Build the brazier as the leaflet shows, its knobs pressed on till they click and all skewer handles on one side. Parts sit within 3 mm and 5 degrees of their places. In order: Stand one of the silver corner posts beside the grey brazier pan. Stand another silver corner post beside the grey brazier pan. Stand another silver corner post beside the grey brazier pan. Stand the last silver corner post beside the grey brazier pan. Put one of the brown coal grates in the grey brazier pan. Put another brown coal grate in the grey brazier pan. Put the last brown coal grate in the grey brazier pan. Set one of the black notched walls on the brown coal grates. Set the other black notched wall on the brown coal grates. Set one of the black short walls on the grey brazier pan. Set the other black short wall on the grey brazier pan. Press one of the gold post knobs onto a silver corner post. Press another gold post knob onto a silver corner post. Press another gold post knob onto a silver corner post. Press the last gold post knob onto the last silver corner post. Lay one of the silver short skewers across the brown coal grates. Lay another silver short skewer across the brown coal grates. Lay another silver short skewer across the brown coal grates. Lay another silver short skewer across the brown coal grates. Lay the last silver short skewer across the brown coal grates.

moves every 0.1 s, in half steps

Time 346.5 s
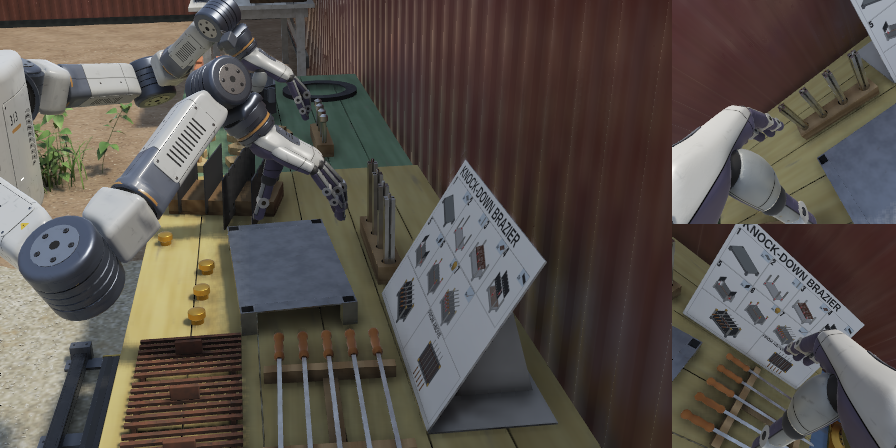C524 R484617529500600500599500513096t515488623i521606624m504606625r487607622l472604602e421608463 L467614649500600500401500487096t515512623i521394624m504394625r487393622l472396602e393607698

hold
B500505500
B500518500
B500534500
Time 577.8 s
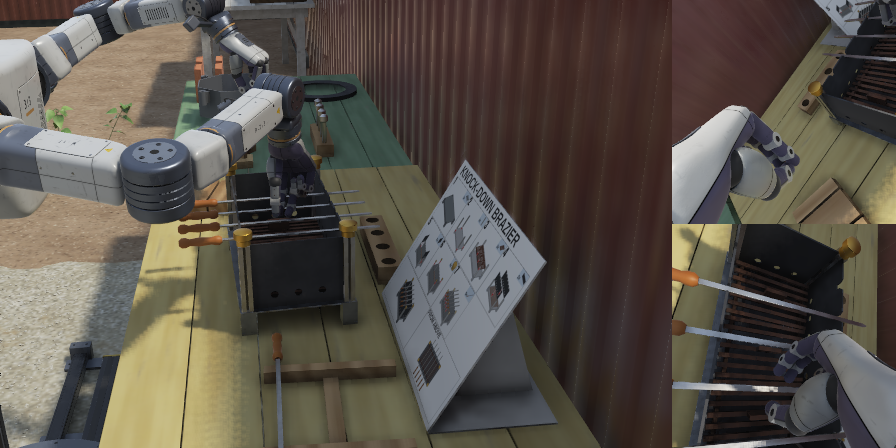C524 R472641593490593465525536590030t515524624i524569625m506569626r490540566l479539559e436600516 L450614687500600500405500530000t514457622i523451625m505450625r490458560l479460555e357580736

R504458463504516500500
R504468432508524498500
R505478414510530497500t500504500i500496500m500496500e465490416
R507488405510534497500t500505499i500498499m500497499l500501500 Le502500499
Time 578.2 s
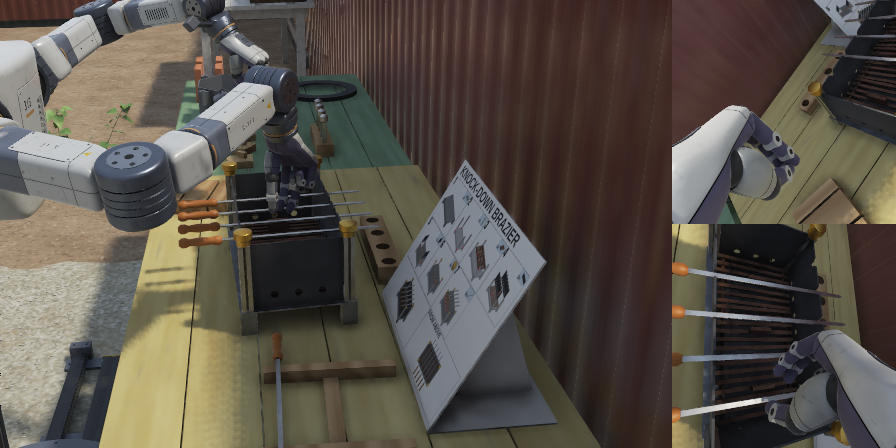C524 R473635579487595473542531586027t515526624i524567625m506567626r490540566l479539559e431598504 L450614687500600500405500530000t514457622i523451625m504450625r490458560l479460555e357580736

R506492404509536495500t500504500i500496500m500496500
R506500404509536495500t500503499m500498499
R503508403509536495500t500500501m500499500
R505510402508536493500t500503500m500498500
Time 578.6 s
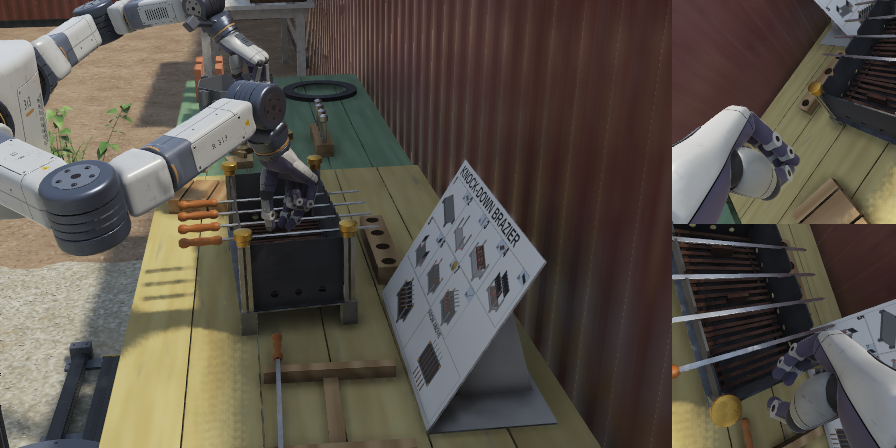C524 R474636559485597483564523573021t515529624i524565625m506565625r490540566l478539559e419598487 L450614687500600500405500530000t514457622i523451625m504450625r490458560l479460555e357580736

R504514405508534493500t500498501m500501501
R504520405507534491500t500499500
R504524407507534491500t500499500m500501500
R505528406505534492500
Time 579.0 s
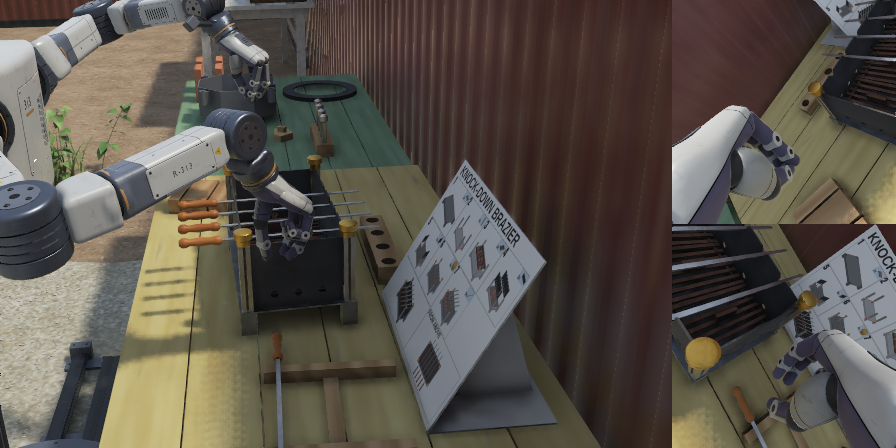C524 R474640539487599492582515556022t515529624i524564625m506565625r490540566l478539559e405600473 L450613687500600500405500530000t514457622i523451625m504450625r490458560l479460555e357580736

R505532406505534492500
R505536409504534491500
R503542410503534489500
R503550410503534489500
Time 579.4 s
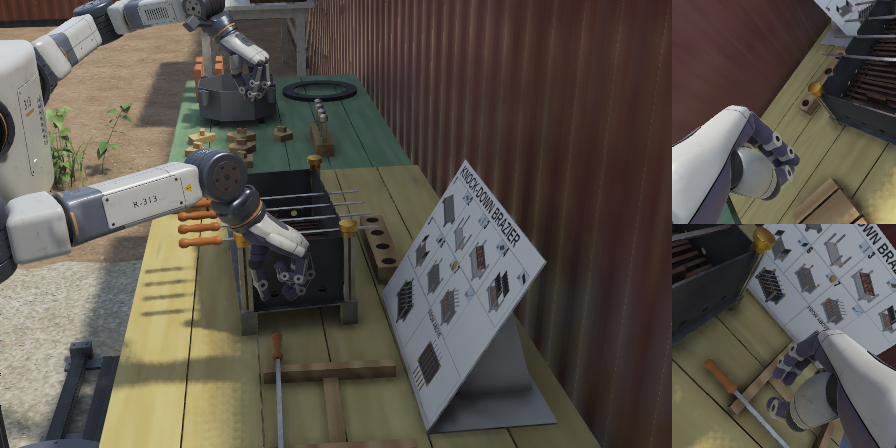C524 R475647522492600497593509536021t515529624i524564625m506565625r490540566l478539559e391600465 L450614687500600500405500530000t514457622i523451625m504450625r490458560l479460555e357580736

R503558415504532491500
R504570419502530492500
R503576426500526493500
R502578443500520493500
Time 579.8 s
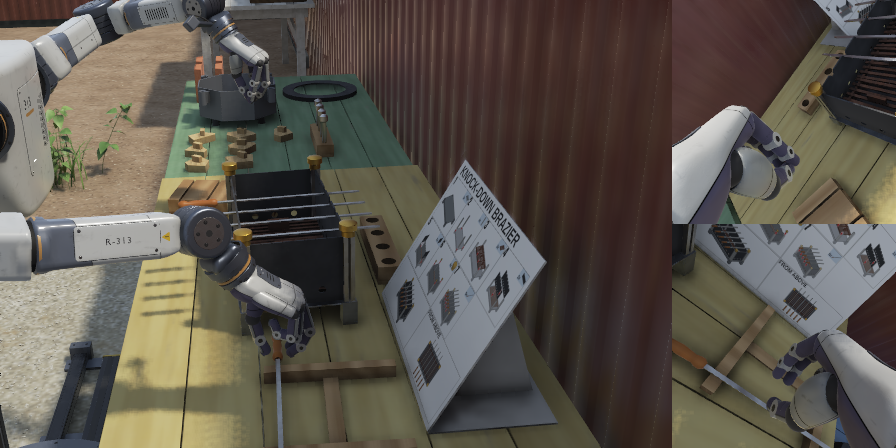C524 R476661505497600500599503516021t515529624i524564625m506565625r490540566l478539559e382600462 L450613687500600500405500530000t514457622i523451625m504450625r490458560l479460555e357580736

R501572462500514496500
R500556479500508496500
R502538492499504498500
R501520497
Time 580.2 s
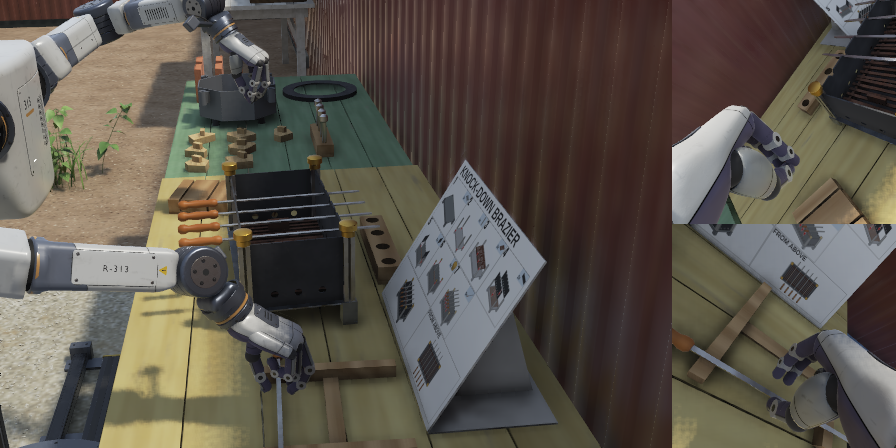C524 R476673500500600500600500508021t515529624i524564625m506565625r490540566l478539559e381601462 L450614687500600500405500530000t514457622i523451625m504450625r490458560l479460555e357580736

hold
hold
hold
R498510501
R497522502500498500500t500505500i500495500m500495500
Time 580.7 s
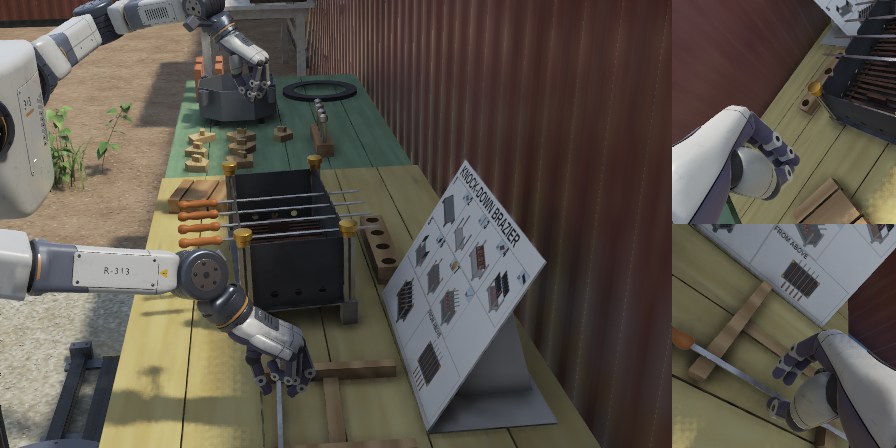C524 R476675500500600500600500509021t515529624i524564625m506565625r490540566l478539559e381602462 L450613687500600500405500530000t514457622i523451625m504450625r490458560l479460555e357580736

R497530502
R500524500t500505500i500495500m500495500
R500514500t500505500i500494500m500495500
Rt500504500i500495500m500495500
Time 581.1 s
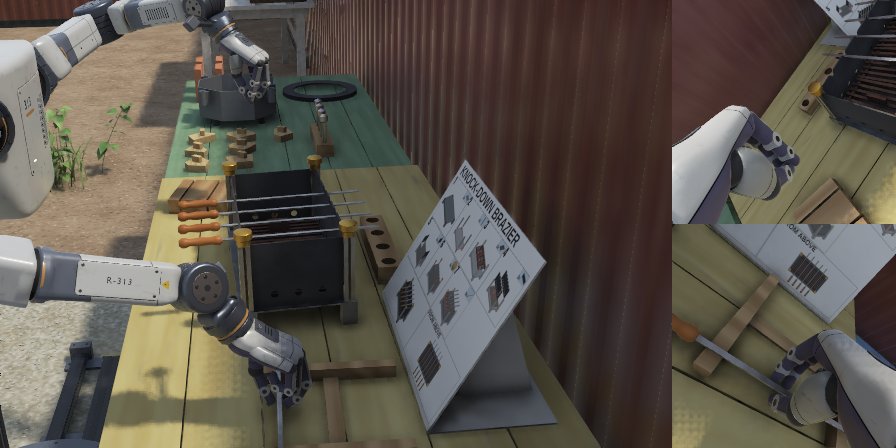C524 R476679500500600500600500509008t515535624i524558626m506558625r490540566l478539559e382603462 L450614687500600500405500530000t514457622i523451625m504450625r490458560l479460555e357580736

Rt500504500i500494500m500495500
Rt500505500i500495500m500495500
Rt500501499i500498499m500499499
Rt500506498i499497499m500498499r500500499
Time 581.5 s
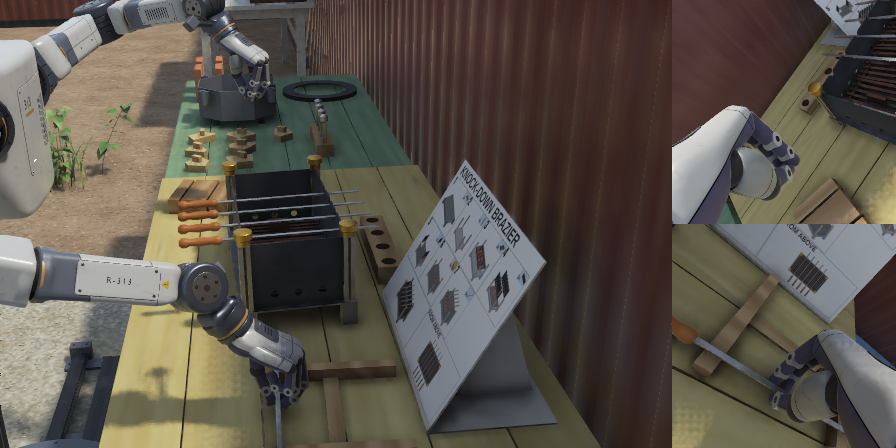C524 R476679500500600500600500509004t515536625i524555626m506555626r490540566l478539559e382603462 L450614687500600500405500530000t514457622i523451625m504450625r490458560l479460555e357580736

Rt501509497i499496498m500497498r500500497l501500497
hold
Ri499495498r500500497
Rr500500497l500500498
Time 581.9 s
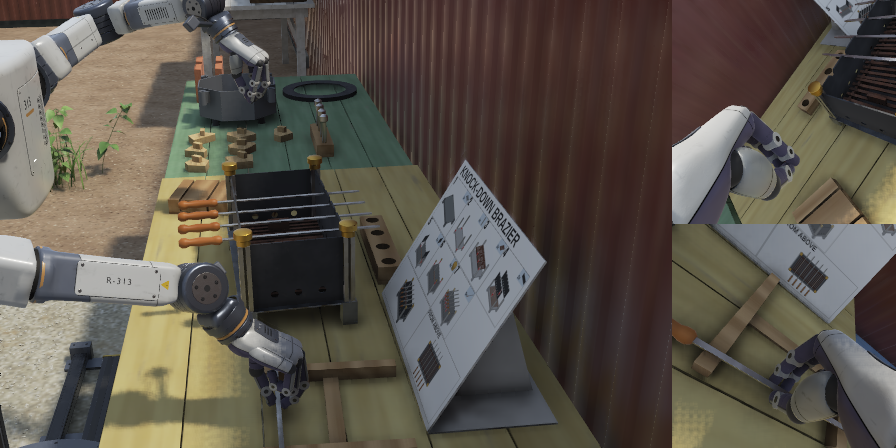C524 R476679500500600500600500509003t515537625i524554626m506555625r490540563l479539556e382603462 L450614687500600500405500530000t514457622i523451625m504450625r490458560l479460555e357580736

R500498500l500500498
R500490500r500500497l500501498
R500478500
R500458500r500501498l500501498
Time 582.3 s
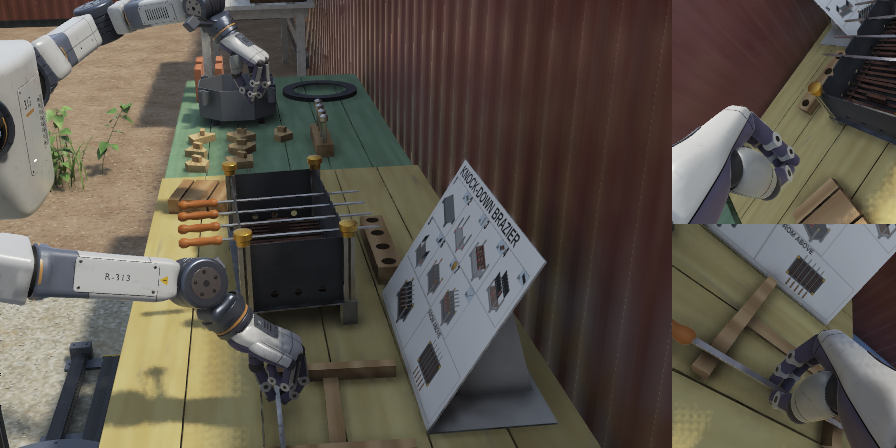C524 R476677500500600500600500509003t515537625i524554626m506555625r490540560l479540554e382603462 L450614687500600500405500530000t514457622i523451625m504450625r490458560l479460555e357580736

R501440502
R503416501
R500402500r500501499
R500392500
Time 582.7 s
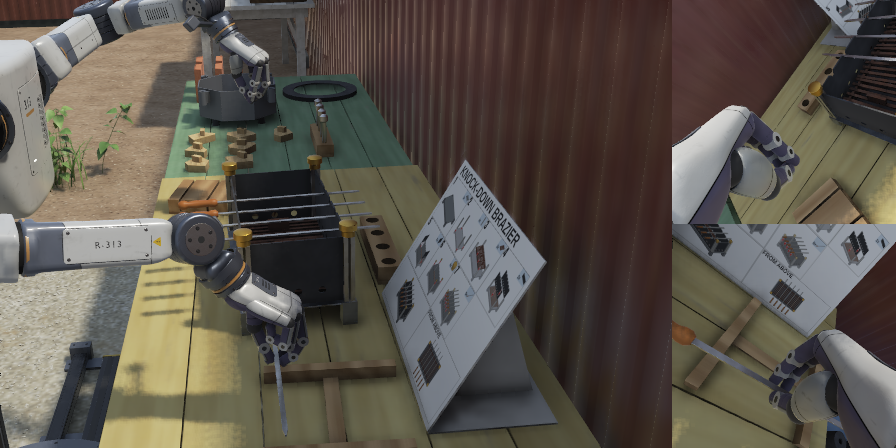C524 R476658500500600500600500509003t515537625i524554626m506555625r490541558l478541553e379599461 L450614687500600500405500530000t514457622i523451625m504450625r490458560l479460555e357580736

R500392500
R500392500r499501499
R500400504
R499416519500494500500
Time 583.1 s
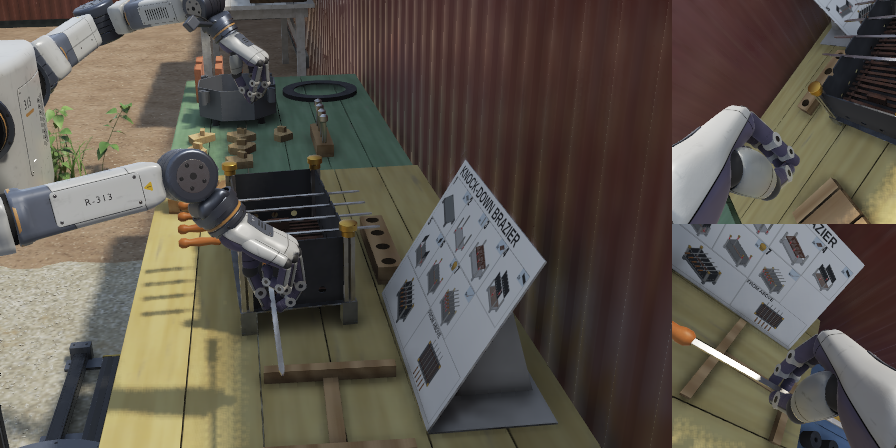C524 R476637500500600500600500510003t515537625i524554626m506555625r490542557l478541553e378596460 L450614687500600500405500530000t514457622i523451625m505450625r490458560l479460555e357580736

R497434539500486500500e518492503
R495454566500476500500e527496507
R491468584500470500500e537498511
R491480596501466502500e541506515
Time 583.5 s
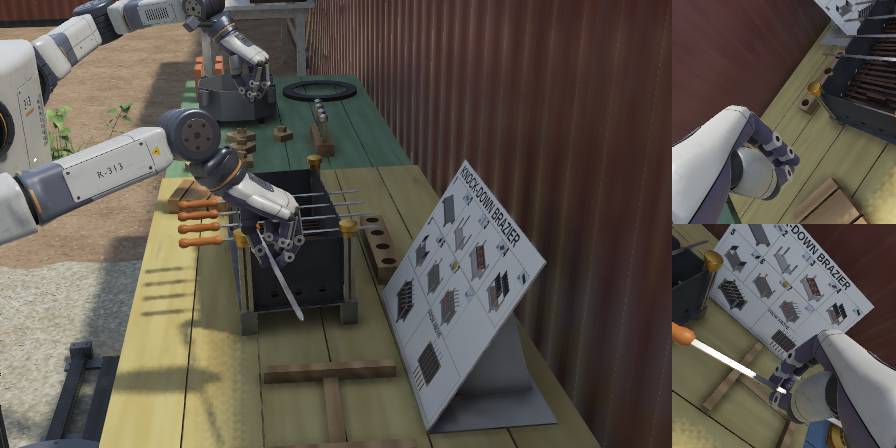C524 R475628512500600500597500524003t515537625i524554626m506555625r490542557l478541553e383595462 L450614687500600500405500530000t514457622i523451625m504450625r490458560l479460555e357580736

R491484598501466502500e544502516
R489492597500466500500e547504521
R489494597500466500500
R489498597500466500500
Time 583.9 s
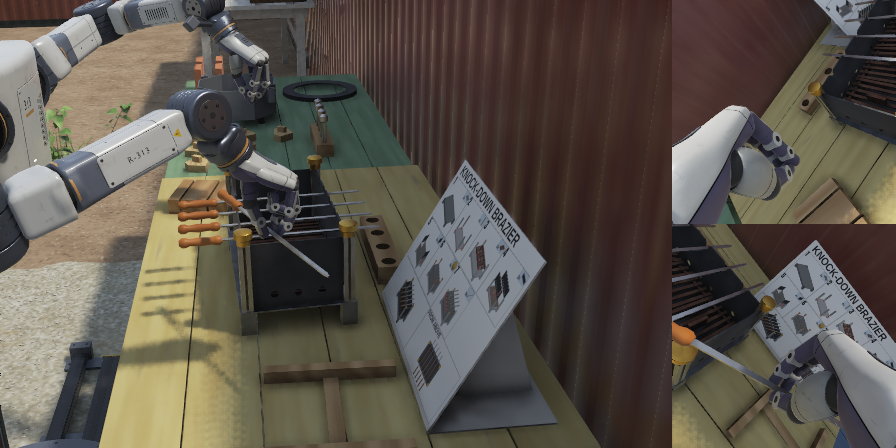C524 R473626536500600500586500550003t515537625i524554626m506555625r490542557l478541553e393596466 L450613687500600500405500530000t514457622i523451625m504450625r490458560l479460555e357580736

R492500597502466499500
R491502598503466501500
R491502598501466502500
R489502597500466500500
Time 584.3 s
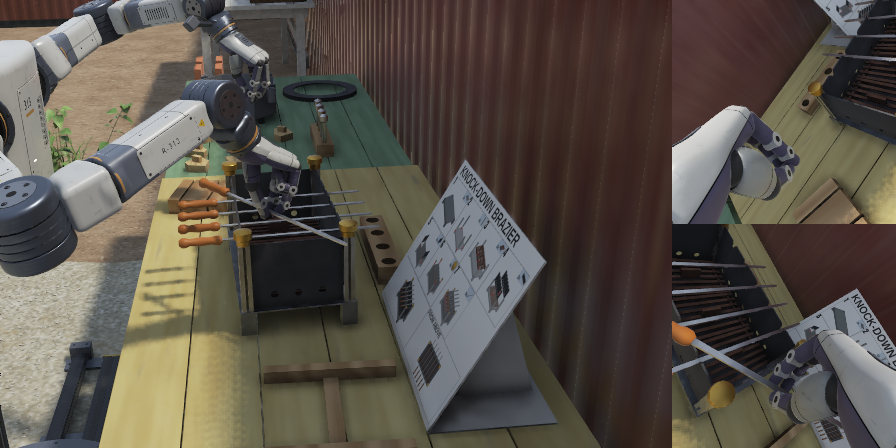C524 R471626556500600500571500570003t515537625i524554626m506555625r490542557l478541553e405599474 L450613687500600500405500530000t514457622i523451625m504450625r490458560l479460555e357580736

R491504598500466500500e559504549
R491506596500466500500e555502551
R489506597502466499500
R489508597502466499500
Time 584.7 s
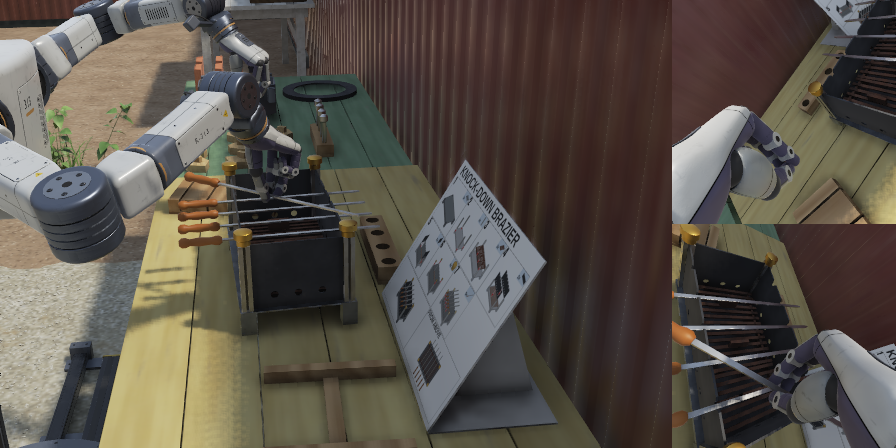C524 R469627577500600500551500586003t515537625i524554626m506555625r490542557l478541553e417600485 L450614687500600500405500530000t514457622i523451625m504450625r490458560l479460555e357580736

R489510597500466500500
R491510598500466500500
R489512597500466500500
R489512597500466500500e542506575
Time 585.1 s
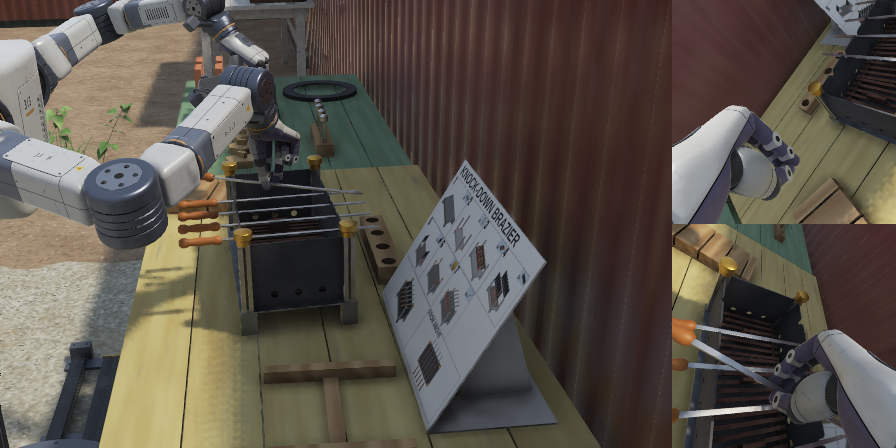C524 R467629595500600500531500595003t515537625i524554626m506555625r490542557l478541553e428602500 L450614687500600500405500530000t514457622i523451625m504450625r490458560l479460555e357580736

R491512596500466500500e539504582
R489512597502466499500t502509498i499496499m499496498e536508588
R488516595502466499500e529510589
R490520594500468500500e524508588
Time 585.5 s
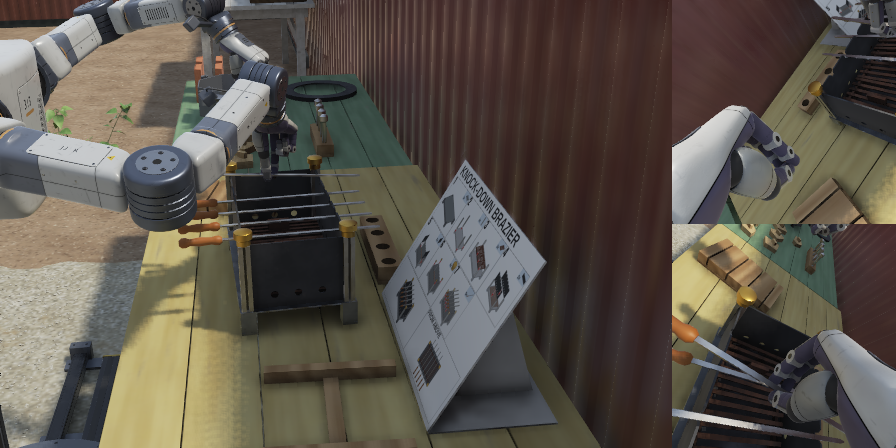C524 R465633618500600500503500600003t516537625i524555626m506555625r490542557l478541553e436604518 L450613687500600500405500530000t514457622i523451625m504450625r490458560l479460555e357580736

R492520593500468500500e519506591
R491520584500470500500
R492522570502476499500
R495522542502486499500
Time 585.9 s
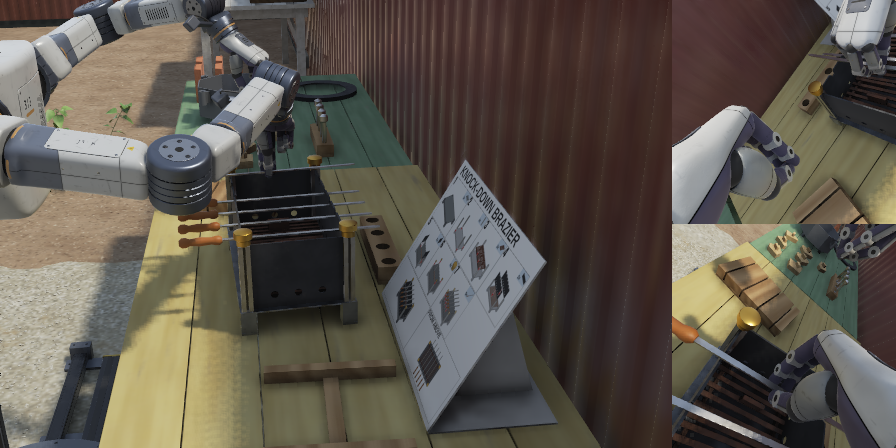C524 R463638635500600500484500599003t516537625i524555626m506555625r490542557l478541553e439605537 L450614687500600500405500530000t514457622i523451625m504450625r490458560l479460555e357580736

R499520522500492500500
R500512507
hold
hold
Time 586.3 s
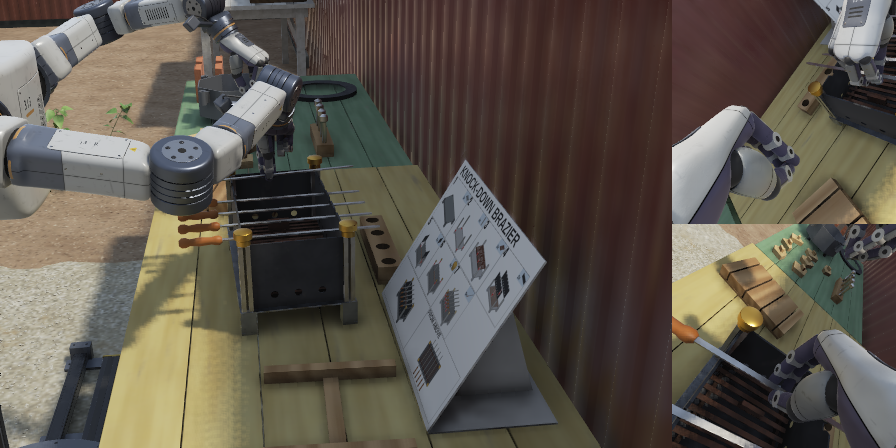C524 R463640636500600500481500598003t516537625i524555626m506555625r490542557l478541553e439607540 L450614687500600500405500530000t514457622i523451625m504450625r490458560l479460555e357580736

R500508500501502502500
R501518502
R501526502500500504500
R500526500
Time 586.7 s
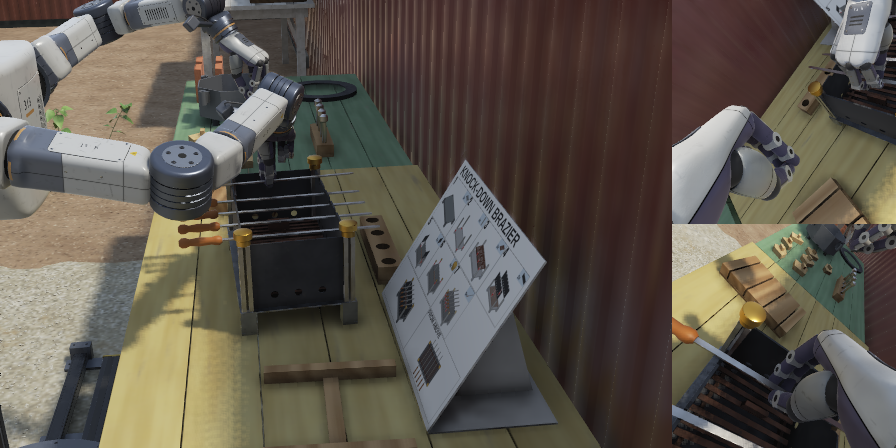C524 R463644636498600500482500598003t516537625i524555626m506555625r490542557l478541553e439609540 L450614687500600500405500530000t514457622i523451625m504450625r490458560l479460555e357580736

R500522500
R500516500
R498510501
hold
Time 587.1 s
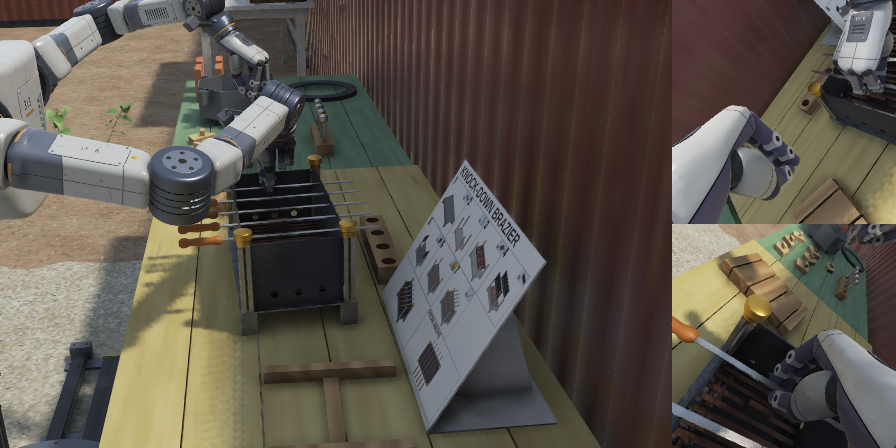C524 R463647637498600500482500598003t516537625i524555626m506555625r490542557l478541553e438611540 L450614687500600500405500530000t514457622i523451625m504450625r490458560l479460555e357580736

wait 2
Rt500504499i499497499m500499500
R500498500t499500500i500499500m500499500
Rt500498500i500502500m500502500
Rt500496500i500504500m500504500
Rt500491499i500512499m500511499r500500502l500500502
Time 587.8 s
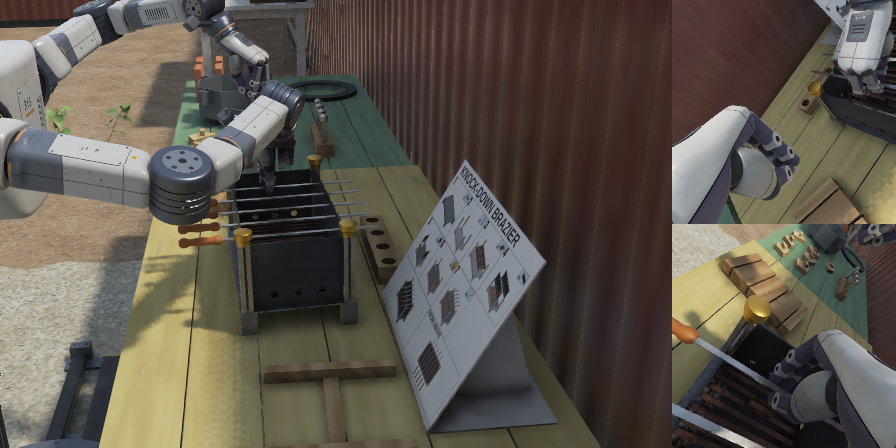C524 R463647637498600500482500598006t515535625i524556626m506556625r490542557l478541553e438611540 L450614687500600500405500530000t514457622i523451625m504450625r490458560l479460555e357580736

R500498500t500492499i499510499m500508500l500499504
R500488500t500496499i499506499r500498506
R500474496500502500500r500499505l500500503
R497458483500506500500i500499500m501500500r500501503l500500502
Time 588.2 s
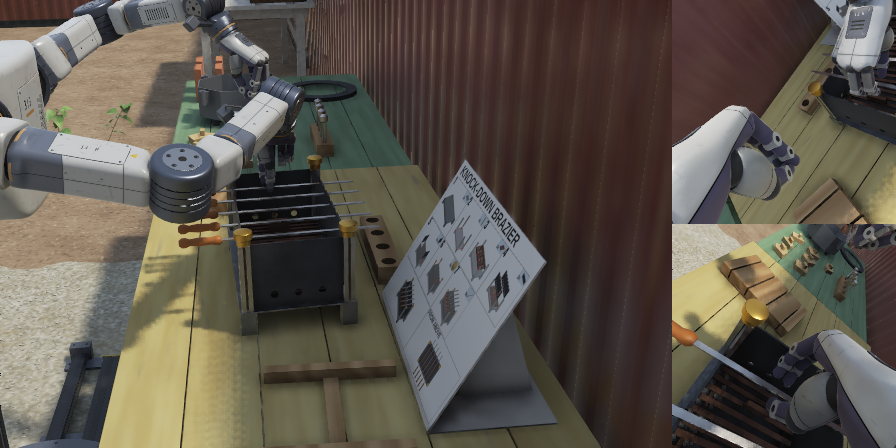C524 R463645637498600500482500598023t515528624i523566625m506565625r490541562l478540556e439610540 L450614687500600500405500530000t514457622i523451625m504450625r490458560l479460555e357580736

R495446468499510498500r500500502e504468463
R493432448501514497500r500500502l501500501e502462443
R489424434501518497500l501500501e496460426
R487422426500522500500
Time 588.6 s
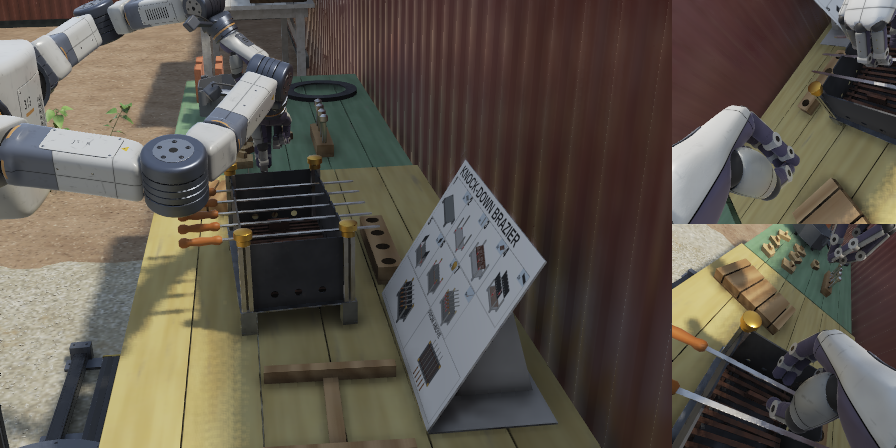C524 R461630627500600500492500600022t516528624i524565625m507565625r490541565l478540558e439603529 L450613687500600500405500530000t514457622i523451625m504450625r490458560l479460555e357580736

R488422428500522500500r500499501
R491428441500518500500l500499501
R493436453498512501500
R495452468498508501500
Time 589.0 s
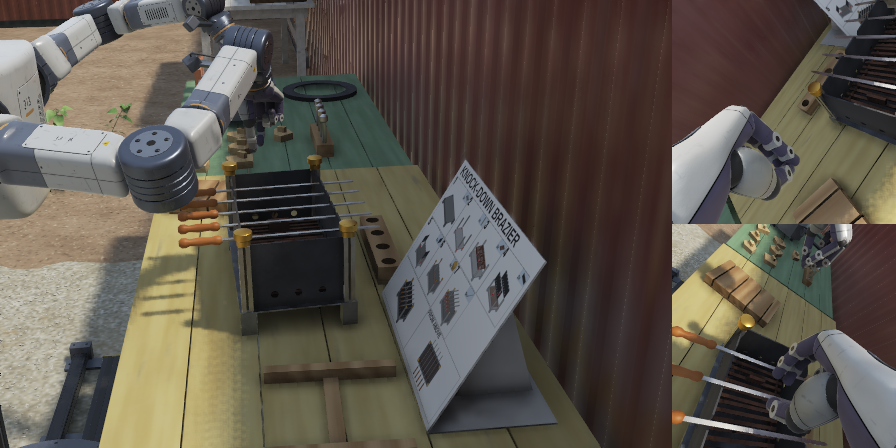C524 R459615613500600500505500600022t516528624i524565625m507565625r490540566l478539559e436595517 L450613687500600500405500530000t514457622i523451625m504450625r490458560l479460555e357580736

R498470480500506500500
R499486491
hold
hold
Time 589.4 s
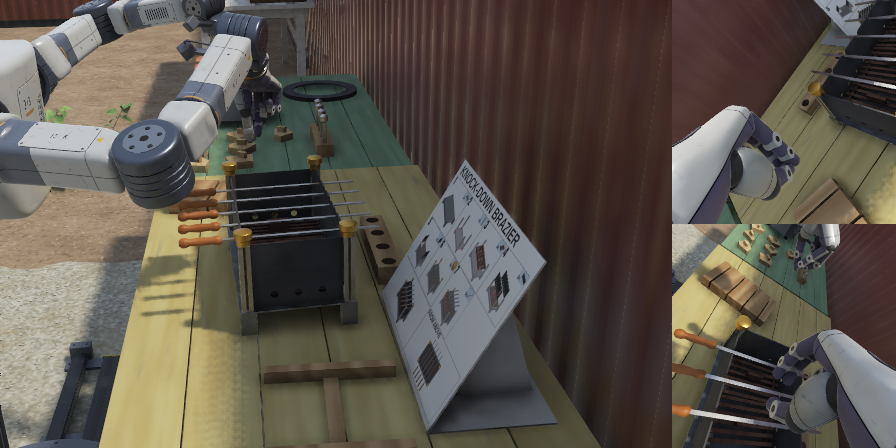C524 R458611611500600501508499600022t516528624i524565625m507565625r490540566l478539559e436593514 L450613687500600500405500530000t514457622i523451625m504450625r490458560l479460555e357580736

hold
Rt499494500i500507500m500507500 Lt499500500m500501499
Rt499491500i500509500m500510500 Lt500506501i501494501m501496500r500501502l500500501
Lt500517502i502484502m500484501r500502503l501501503
Rt500495500i500504500 Lt500524502i501477501m500477501r500501505l500501504
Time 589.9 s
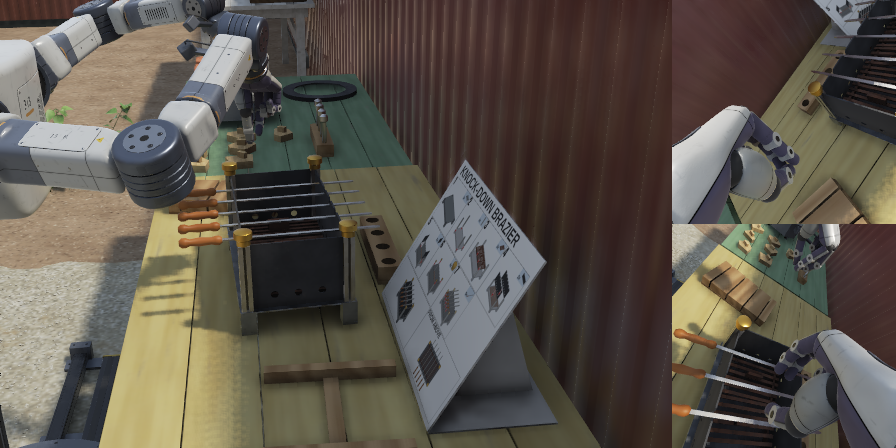C524 R459611611500600500508500600035t515522624i524572625m507572625r490540566l478539559e436593515 L450613687500600500405500530000t513460622i523449626m505448625r490459561l478460555e357580736

Lt500520500i501478500m500480500r500500504l500501504
Lt500511500i500484498r500500502l500500502
Li499494498m501496500r500500501
Lt501501501m501499500
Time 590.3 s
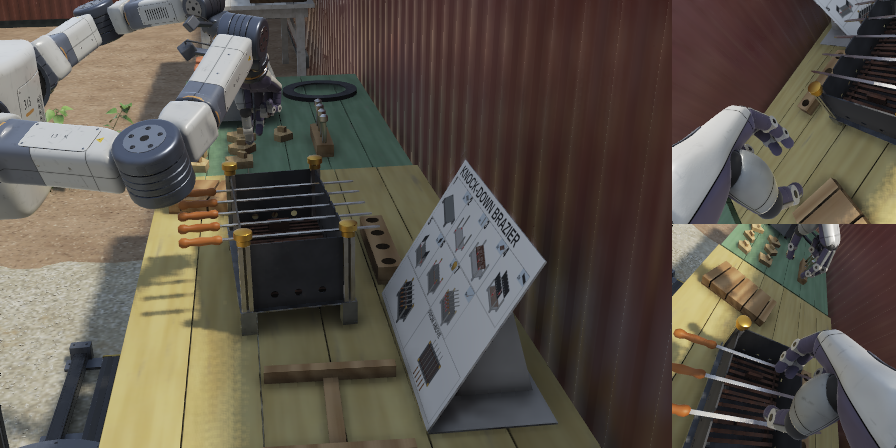C524 R459611611500600500508500600041t515519624i524574625m507575625r490540566l478539559e436593515 L450613687500600500405500530042t513482623i524425626m505425625r490460566l479461559e357580736

Lm501500500
hold
Lt501499501
Lt501499500
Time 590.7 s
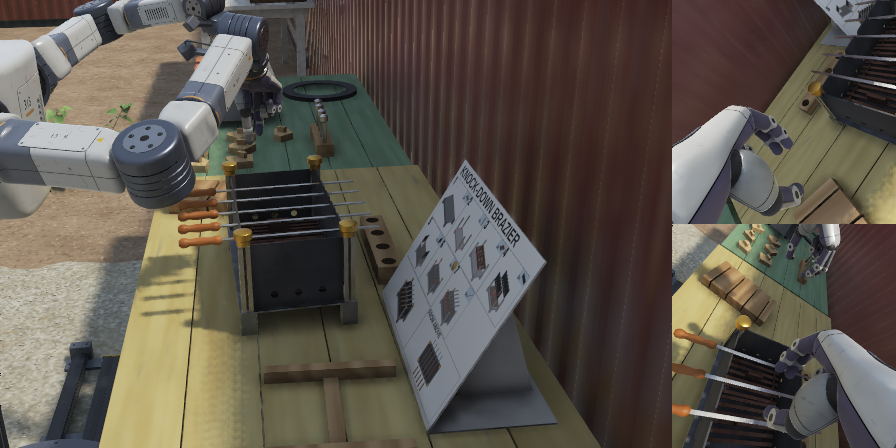C524 R459611611500600500508500600041t515519624i524574625m507575625r490540566l478539559e436593515 L450614687500600500405500530041t514482624i523426626m506425625r490460566l479461559e357580736

hold
hold
hold
hold
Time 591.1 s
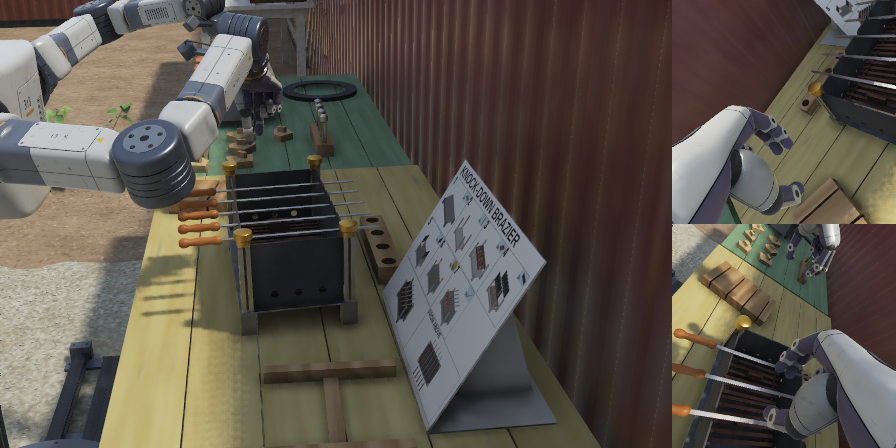C524 R459611611500600500508500600041t515519624i524574625m507575625r490540566l478539559e436593515 L450614687500600500405500530040t515481624i523426626m506425625r490460566l479461559e357580736

done
